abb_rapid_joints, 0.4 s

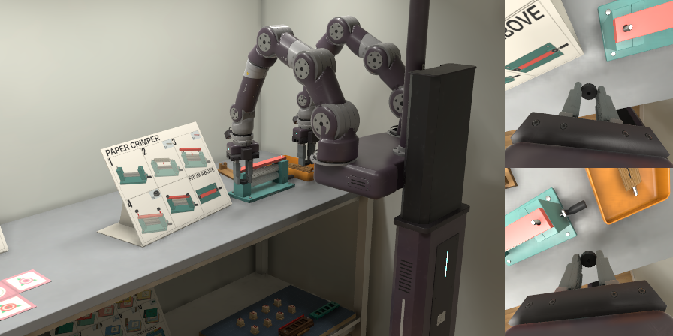R joints -6 41 8 110 2 21 -162, 433 -146 100, 0 1 -100, -23 -97 -1, 29. L joints -3 30 27 98 1 25 157, 440 164 104, 0 -1 -100, -42 -91 1, 29. Torso joints 742. Base. Camera -997 1594 777, 67 -68 -30, -72 -70 0
T_ROB_R: MoveAbsJ [-6.2,40.5,8.2,110.3,1.9,20.8,-162.4], vmax, fine, tool0;
T_ROB_R: g_MoveTo 28.6;
T_ROB_L: MoveAbsJ [-3.5,30.5,26.8,97.8,1.3,24.5,157.2], vmax, fine, tool0;
T_ROB_L: g_MoveTo 28.6;
Set_torso [742.0];
Set_base [0.0,0.0,0.0];

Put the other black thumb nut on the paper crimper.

T_ROB_R: MoveAbsJ [-8.6,44.3,1.3,96.2,1.4,37.9,-165.6], vmax, fine, tool0;
T_ROB_R: g_MoveTo 1.3;
T_ROB_L: MoveAbsJ [-9.3,36.0,18.2,85.0,1.2,40.7,159.9], vmax, fine, tool0;
T_ROB_L: g_MoveTo 1.2;
